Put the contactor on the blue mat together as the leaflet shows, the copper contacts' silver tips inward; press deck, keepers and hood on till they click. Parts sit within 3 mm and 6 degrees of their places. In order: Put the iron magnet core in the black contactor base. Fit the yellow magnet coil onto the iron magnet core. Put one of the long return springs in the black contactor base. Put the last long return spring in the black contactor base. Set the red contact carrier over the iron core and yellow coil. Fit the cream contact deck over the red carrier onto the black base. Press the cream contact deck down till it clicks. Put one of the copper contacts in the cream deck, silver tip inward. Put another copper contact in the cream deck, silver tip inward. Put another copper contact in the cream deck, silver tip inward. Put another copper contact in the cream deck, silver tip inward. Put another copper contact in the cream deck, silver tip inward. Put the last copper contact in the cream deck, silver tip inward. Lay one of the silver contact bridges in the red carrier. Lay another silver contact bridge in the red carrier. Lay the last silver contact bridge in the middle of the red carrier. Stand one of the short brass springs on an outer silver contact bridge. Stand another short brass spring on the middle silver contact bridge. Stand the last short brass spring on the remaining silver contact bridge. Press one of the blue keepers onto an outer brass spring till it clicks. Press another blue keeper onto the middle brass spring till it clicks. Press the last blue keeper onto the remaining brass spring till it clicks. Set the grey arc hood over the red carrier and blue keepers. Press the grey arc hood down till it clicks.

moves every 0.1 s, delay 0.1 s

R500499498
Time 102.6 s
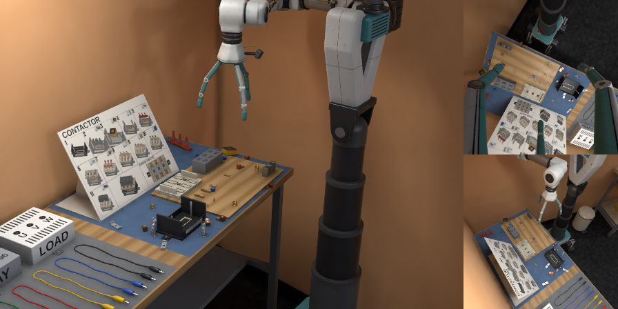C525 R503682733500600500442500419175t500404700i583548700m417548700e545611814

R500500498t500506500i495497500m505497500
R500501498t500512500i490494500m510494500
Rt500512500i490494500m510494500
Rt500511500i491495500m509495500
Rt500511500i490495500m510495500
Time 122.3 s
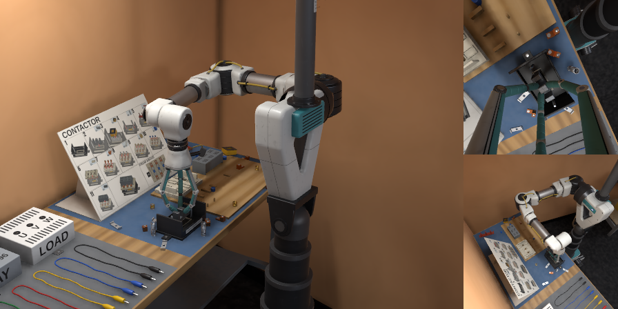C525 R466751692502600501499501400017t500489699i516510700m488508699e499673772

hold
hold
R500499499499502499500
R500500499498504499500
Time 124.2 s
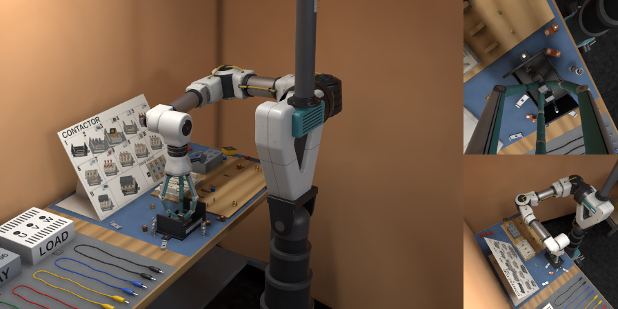C525 R466754692502600498495499400020t500487700i518511700m487508700e500676773

Rt500498499i501501499m498501499
Rt500498500i502501500m498501500
Rt500491500i505503500m494503500
hold
Rt500494500i502501500
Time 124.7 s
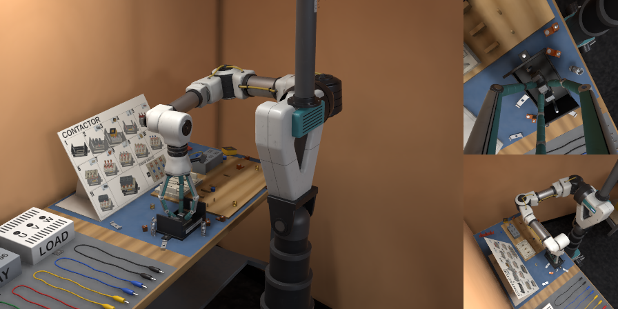C525 R466755692502600498495499400034t500479699i523514700m481511700e500676773

Ri498499499
R501492499i497498499m499500500
R501480499i498498500
R501469502
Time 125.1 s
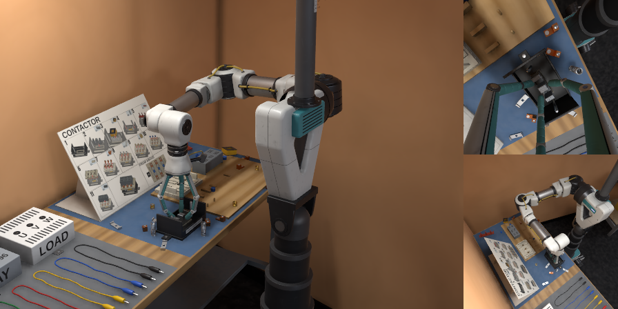C525 R466753692503600498495499400034t500477699i521512699m480512700e500676773

R503465507499500500500
R508470520499499501500t500494500i505503500m495503500
R513479539498499501500t500488500i510506500m490506500
R518488557498499502500t500486500i512507500m488507500
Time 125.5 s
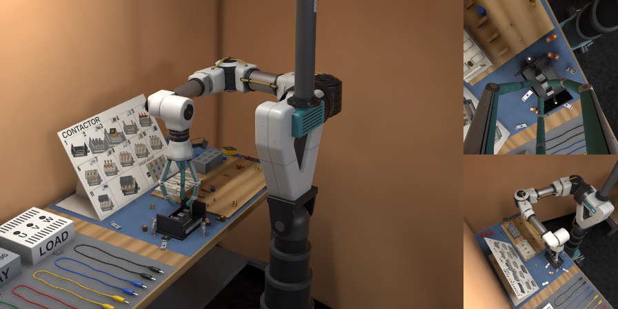C525 R467743696502600497496498400041t500473699i523513700m477513700e503670776

R522495570e570495551
R524499575498499502500
R525501577
R525501578499499501500
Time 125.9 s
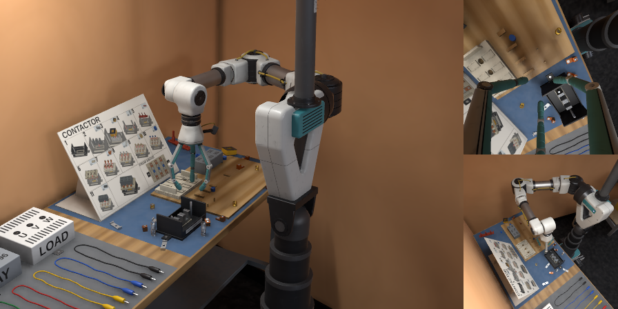C525 R474741719499600495497495400064t500462699i533519700m467519700e524669792

R525501578499499501500
R525501578499499501500
R525501578499499502500e580496512
R525501578499499502500
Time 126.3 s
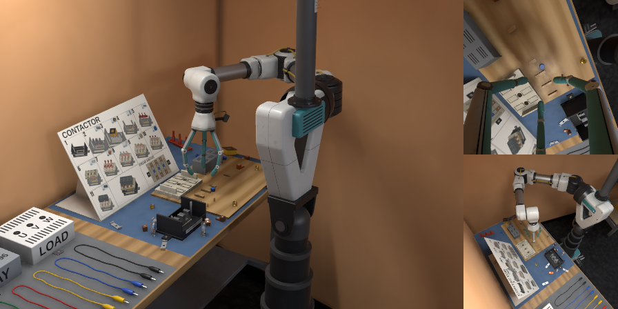C525 R482742747498600492498492400064t500461699i533519700m467519700e552669803

R525501578499499502500
R525501578498499501500
R525501578499499501500
R525501578499499501500
